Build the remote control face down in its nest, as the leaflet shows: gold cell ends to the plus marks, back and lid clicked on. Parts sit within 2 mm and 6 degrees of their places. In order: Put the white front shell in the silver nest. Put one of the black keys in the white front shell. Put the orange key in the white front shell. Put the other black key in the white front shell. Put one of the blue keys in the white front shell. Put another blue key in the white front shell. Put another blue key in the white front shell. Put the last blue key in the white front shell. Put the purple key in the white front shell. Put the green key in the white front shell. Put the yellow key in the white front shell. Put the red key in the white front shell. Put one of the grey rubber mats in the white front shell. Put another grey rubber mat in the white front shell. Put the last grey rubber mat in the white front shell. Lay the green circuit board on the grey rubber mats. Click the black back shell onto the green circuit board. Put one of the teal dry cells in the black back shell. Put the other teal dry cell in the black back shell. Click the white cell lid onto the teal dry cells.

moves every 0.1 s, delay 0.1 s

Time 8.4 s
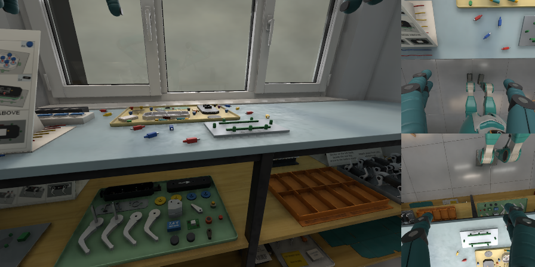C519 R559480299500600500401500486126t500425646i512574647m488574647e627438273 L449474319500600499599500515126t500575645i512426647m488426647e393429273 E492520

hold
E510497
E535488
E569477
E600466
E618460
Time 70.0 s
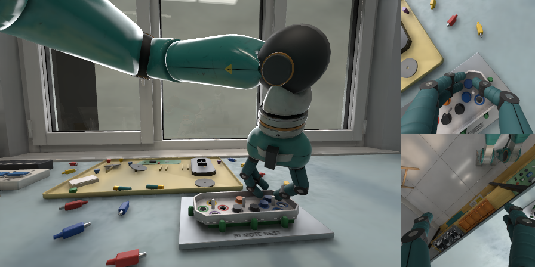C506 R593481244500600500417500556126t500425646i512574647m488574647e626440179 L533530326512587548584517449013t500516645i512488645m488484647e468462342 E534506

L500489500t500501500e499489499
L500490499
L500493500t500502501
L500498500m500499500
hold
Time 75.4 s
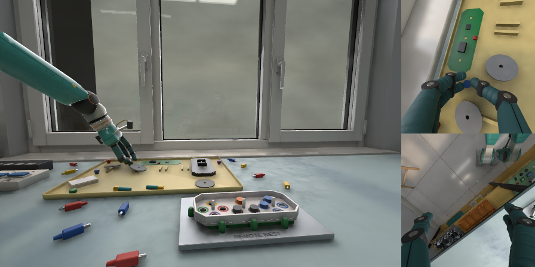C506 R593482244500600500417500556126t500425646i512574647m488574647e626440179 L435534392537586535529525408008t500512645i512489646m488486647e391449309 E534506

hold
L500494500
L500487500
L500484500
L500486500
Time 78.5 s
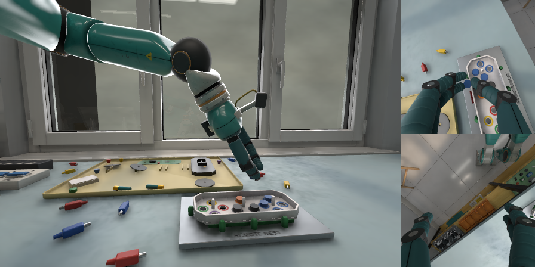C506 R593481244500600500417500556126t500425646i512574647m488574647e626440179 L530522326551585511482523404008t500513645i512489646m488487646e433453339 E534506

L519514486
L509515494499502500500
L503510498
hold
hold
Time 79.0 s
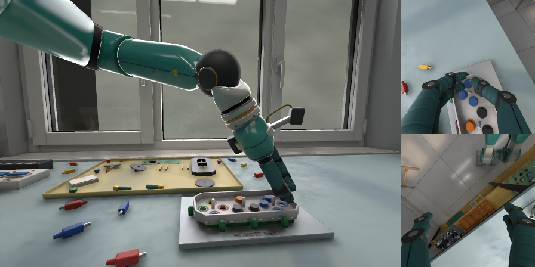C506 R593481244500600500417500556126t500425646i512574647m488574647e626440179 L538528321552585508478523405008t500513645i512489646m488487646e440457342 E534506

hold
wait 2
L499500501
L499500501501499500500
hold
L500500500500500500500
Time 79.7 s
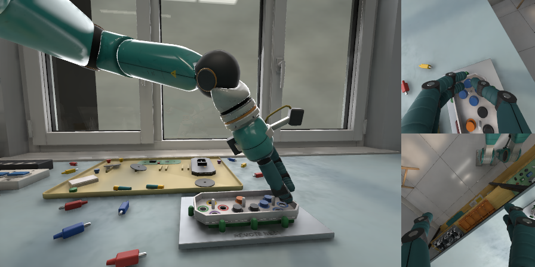C506 R593481244500600500417500556126t500425646i512574647m488574647e626440179 L537528321552585510479524405008t500513645i512489646m488487646e440457342 E534506

hold
hold
L501502500
L502504501
L501505501
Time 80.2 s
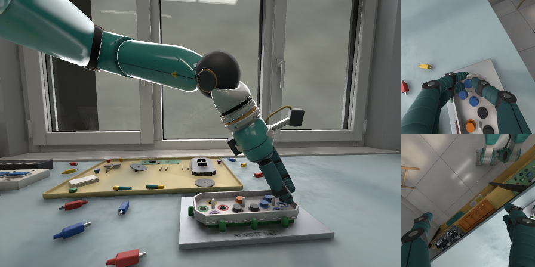C506 R593481244500600500417500556126t500425646i512574647m488574647e626440179 L538529321552585509479523405008t500513645i512489646m488487646e440458342 E534506

L500504501
L500503500
L500503500i500501500m500503499e502498500
Lt500499500i500501500m500501500
L500500500t500501500i500499500m500499500
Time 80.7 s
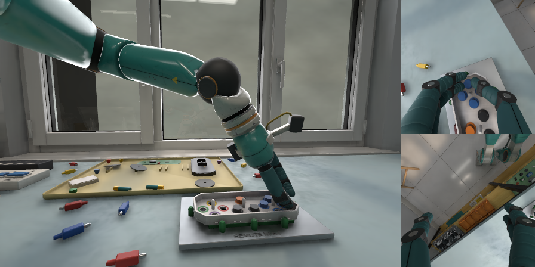C506 R593481244500600500417500556126t500425646i512574647m488574647e626439179 L538531322552585509479524405008t500513646i512490646m488486647e441458342 E534506

Lt500502500i500497500m500498500
Lt500504500i500495500m500497500
hold
Lt500503500
Li500499500m500500499
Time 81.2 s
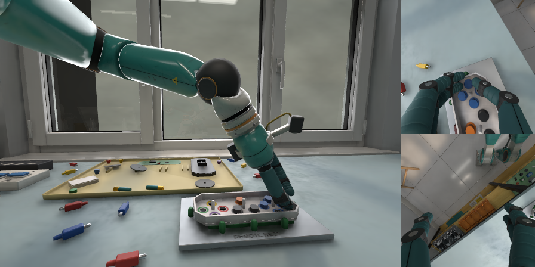C506 R593482244500600500417500556126t500425646i512574647m488574647e626440179 L538531322552585509479523405015t500516645i512485646m488483647e441458342 E534506

Lt500502500
Lm500501500
Lt500502500
Lt500502501
hold
L500499500
L500495500
L500491500
L500489500i500499500m500499500
L500489500i500499501
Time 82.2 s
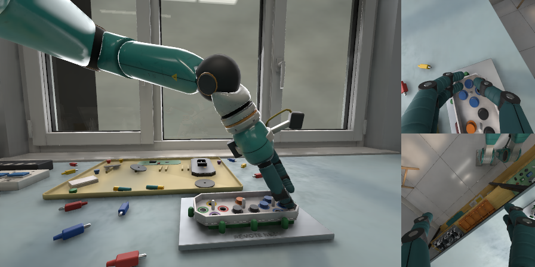C506 R593482244500600500417500556126t500425646i512574647m488574647e626440179 L538529322552585509479523405017t500518646i512485646m488484646e440457342 E534506

L500493500t500499500
Li500499501
hold
hold
L497497502499497505500t500503500i500497500m500498500
L492494504498493510500
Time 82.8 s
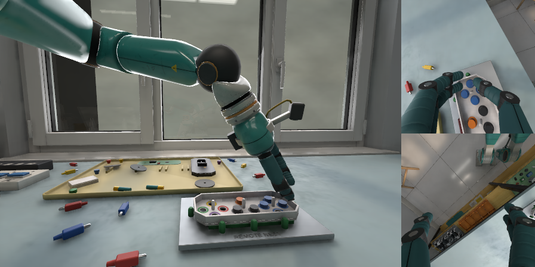C506 R593482244500600500417500556126t500425646i512574647m488574647e626440179 L538526322552585509479523405017t500517646i512484647m488483647e440456341 E534506

L485492509497488515500
L478492512495484519500
L476492513492482522500
L477494512491480522500
L476495512490478520500
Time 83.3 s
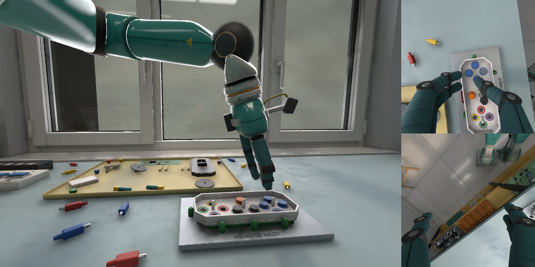C506 R593482244500600500417500556126t500425646i512574647m488574647e626440179 L528522326524597510496511401022t500520646i512481647m488481647e444449341 E534506

L470496515491476516500e496493498
L459496520494472509500e471494495
L449497523497468503500e452497490
L444500523499467500500e445499485
L445500524500468500500e446499481
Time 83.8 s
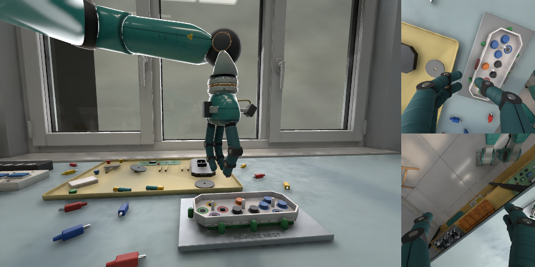C506 R593482244500600500417500556126t500425646i512574647m488574647e626440179 L508520334500600500543500410022t500521646i512481647m488481647e435447338 E534506

L446501524500468501500e449499478
L447501523500466501500
L447500523500465501500
L447500524501465501500
L447501524501466500500
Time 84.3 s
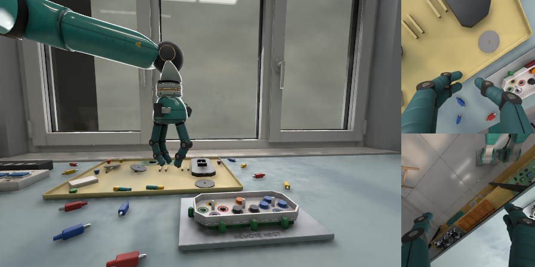C506 R593482244500600500417500556126t500425646i512574647m488574647e626440179 L478520346500600499588500452022t500521646i512481647m488481647e408447326 E534506

L447501524500466500500
L446502524500467500500
L445502525500468501500
L445503524500468501500
L447504523501468502500e487502484
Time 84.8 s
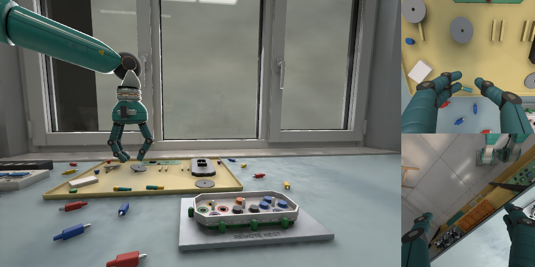C506 R593482244500600500417500556126t500425646i512574647m488574647e626440179 L449521359500600500599500512022t500521646i512481647m488481647e393447312 E534506

L458505518506471507500
L469505513510476514500
L476506510511479520500
L478507511510480522500
L478509512508482522500
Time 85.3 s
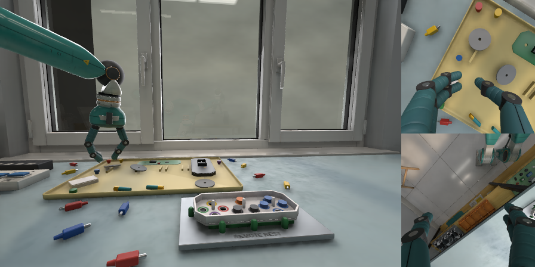C506 R593481243500600500417500556126t500425646i512574647m488574647e626440179 L427524367481598508579511560022t500521646i512481647m488481647e391447309 E534506

L478511511507484520500
L484512508504489515500
L491511504502493509500
L496507501501497504500
hold
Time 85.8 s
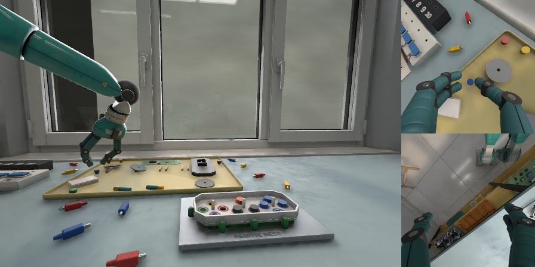C506 R593481244500600500417500556126t500425646i512574647m488574647e626440179 L417529372450586508556525579022t500521646i512481647m488481647e398449318 E534506

hold
L501500500500500500500
L501501501
L501506502
L501510502
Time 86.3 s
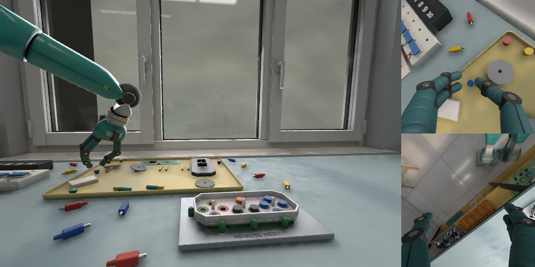C506 R593481244500600500417500556126t500425646i512574647m488574647e626440179 L417529372449586508555526579022t500521646i512481647m488481647e399449319 E534506

L501510502
L501508501
L500505500
hold
hold
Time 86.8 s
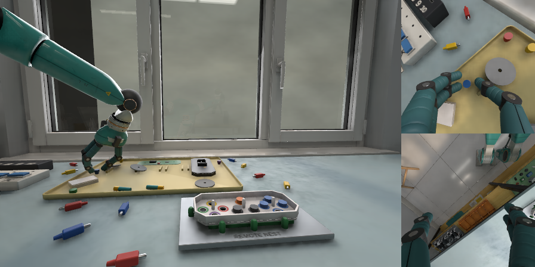C506 R593481244500600500417500556126t500425646i512574647m488574647e626440179 L417534373449585508555526579022t500520646i512481647m488481647e401450320 E534506

Lt500495500i500505500m500504500
Lt500494500i500506500m500505500
Lt500494500i500506500m500505500
Lt500498499i500502499m500501499
Lt500495498i500504499m500504499
Lt500498499i500502499m500501499
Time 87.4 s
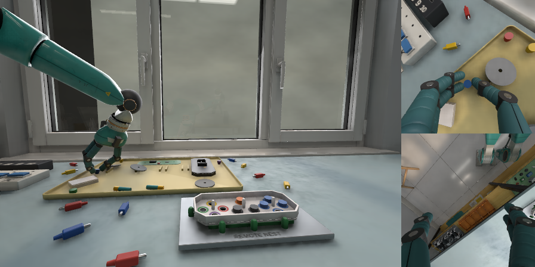C506 R593481244500600500417500556126t500425646i512574647m488574647e626440179 L417534373449586508555526579011t500515646i512486647m488486647e400450320 E534506

Lt500495499i500504499m500504499
Lt500497499
hold
hold
L500493500
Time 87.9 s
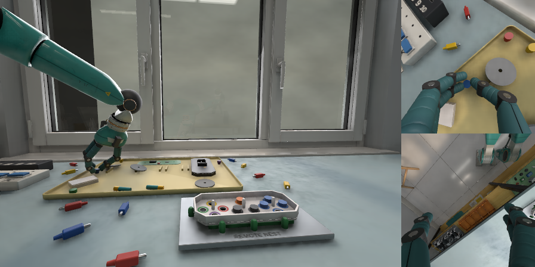C506 R593481244500600500417500556126t500425646i512574647m488574647e626440179 L417534373449586508555526579007t500512645i512490645m488486646e400450320 E534506

L500487500
L500485500
L500486500
L500491500
hold
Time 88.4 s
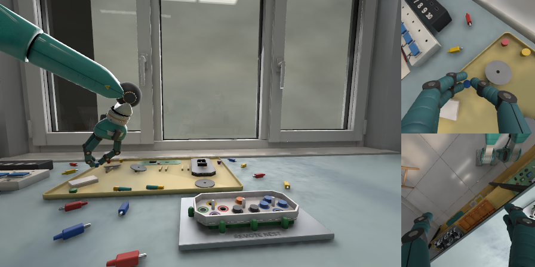C506 R593481244500600500417500556126t500425646i512574647m488574647e626440179 L417528373449586508555525579007t500512645i512491645m488486646e399449319 E534506

hold
hold
L509497496500495500500
L520494491500489500500
L531491486500482500500
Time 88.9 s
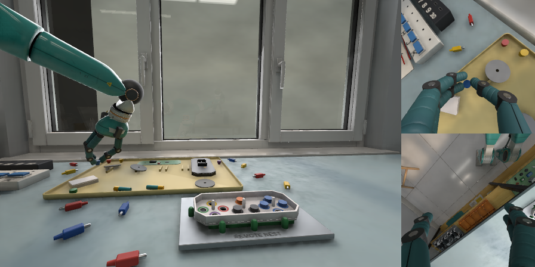C506 R593481244500600500417500556126t500425646i512574647m488574647e626440179 L421526371449586504549525583007t500512645i512491645m488486646e401449320 E534506

L539490482500476500500e523501519
L547491478501473500500e528500521
L552492476501472500500e530498520
L553495474500473500500
L554497474500475500500
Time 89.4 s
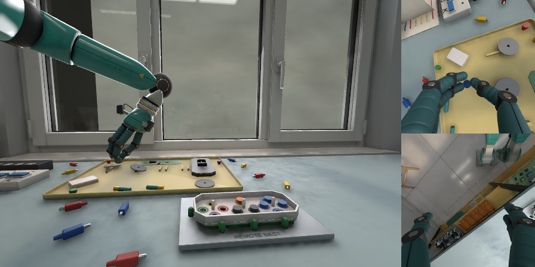C506 R593482244500600500417500556126t500425646i512574647m488574647e626440179 L444522360451586484511524597007t500512645i512491645m488486646e412450329 E534506

L554499474500475500500
L553499474500476500500
L553499474500474500500
L553499474501472500500
L552499474501470500500e524500507
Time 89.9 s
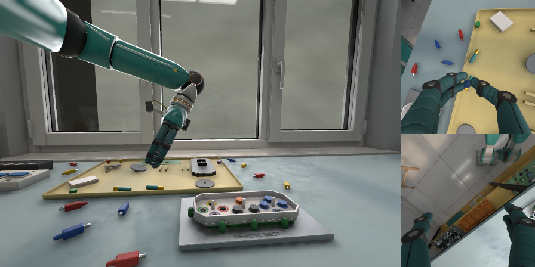C506 R593482244500600500417500556126t500425646i512574647m488574647e626440179 L473521346462585465466523591007t500512645i512491645m488486646e428452337 E534506

L551499474500469500500e523500506
L551499475500471500500e522500505
L553500474500473500500e522499504
L553501474500474500500
L552502474500473500500
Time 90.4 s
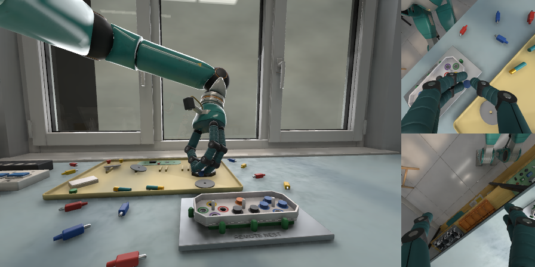C506 R593482244500600500417500556126t500425646i512574647m488574647e626440179 L502521332483586451425521562007t500512645i512491645m488486646e441452341 E534506

L551504474500471500500
L549507475500470501500
L543510478500474500500
L535512483500480500500
L521514489500487500500
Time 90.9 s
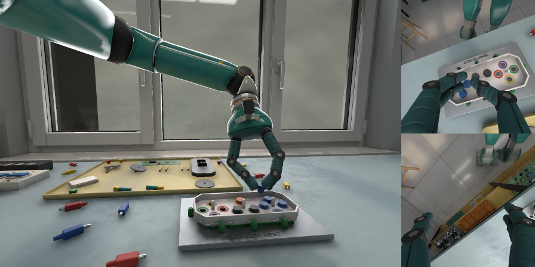C506 R593482244500600500417500556126t500425646i512574647m488574647e626440179 L528524320507586449404519519007t500512645i512491645m488486646e452454342 E534506

L510515495500494499500
L503510499500498499500
L500504500
hold
hold
L500502497
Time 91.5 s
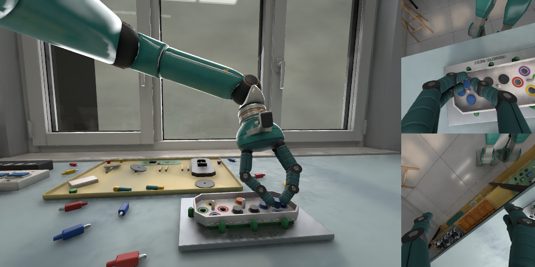C506 R593482244500600500417500556126t500425646i512574647m488574647e626440179 L533529318511586450402519511007t500512645i512491645m488486646e455456343 E534506

L500503495t500498500m500505498
hold
hold
hold
hold
